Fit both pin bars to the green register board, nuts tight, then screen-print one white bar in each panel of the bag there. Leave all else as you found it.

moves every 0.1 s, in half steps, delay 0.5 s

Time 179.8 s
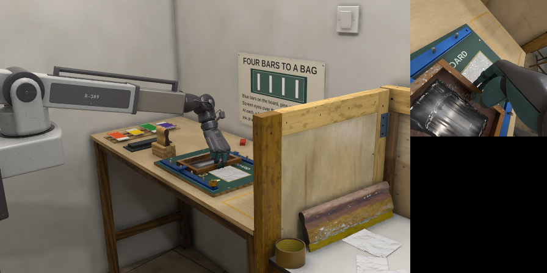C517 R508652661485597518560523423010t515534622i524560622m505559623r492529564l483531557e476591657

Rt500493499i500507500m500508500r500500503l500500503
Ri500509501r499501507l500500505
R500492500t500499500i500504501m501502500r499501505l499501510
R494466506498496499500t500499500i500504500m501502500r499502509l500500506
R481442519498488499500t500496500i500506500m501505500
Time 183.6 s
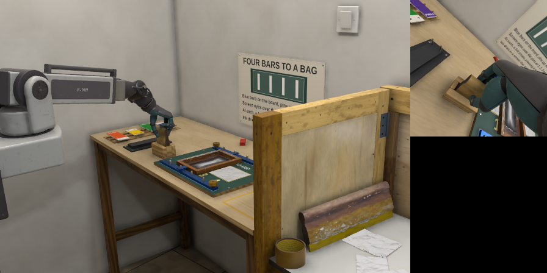C517 R451636715500600500582500558025t515526622i524565623m506567623r491531578l482532570e418580675

Rt500499500m500495500
Rt501507498i499496499m500498499r500500499
Rt502520493i498490497m500494496r500499496l500500498
Rt503529488i497485496m499489494l501499496
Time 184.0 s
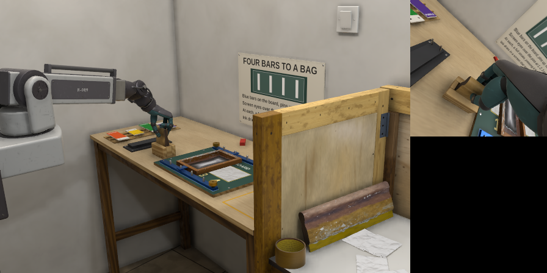C517 R451636715500600500582500558015t515530622i524559622m506561623r491531578l482532570e418580675

Rt504529487i497486496m499487493r500499496
Rt504528487r500499496l502500496
R503494499r500499496l502500496
R503464499i499488496r500499496
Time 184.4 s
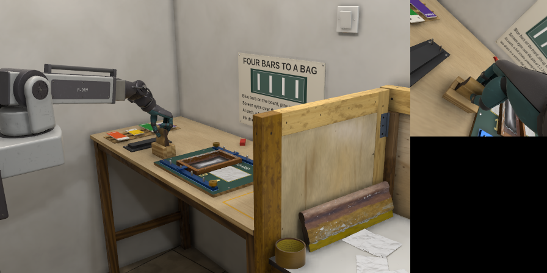C517 R451636715500600500582500558013t515531622i524559622m506558623r491531578l482532570e418580675

R504434498r500499496l501499496
R513428494
R528440489498500503500r500499496l500500497
R557470477497500505500
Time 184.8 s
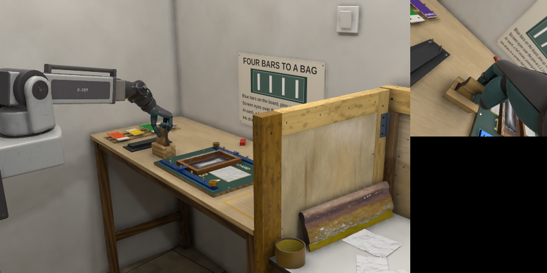C517 R451636715500600500582500558010t514533622i522557622m506557622r492530574l483531565e418580675

R586494465496500507500r500499496l500500498
R599508461495500508500r500500496l500500498
R602510459495500508500
R600510459495502508500
